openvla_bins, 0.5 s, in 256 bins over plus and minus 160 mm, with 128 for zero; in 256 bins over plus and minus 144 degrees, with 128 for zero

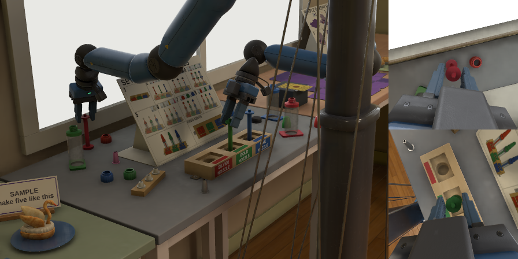R 106 -23 1819, -36 93 -1, -63 -23 74, 35. L -351 -41 1949, -14 79 59, 88 -18 45, 35. Base. Camera 1554, -3 -94 -33

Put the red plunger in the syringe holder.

128 121 126 128 128 128 125 128 120 126 128 128 128 0 128 128 128
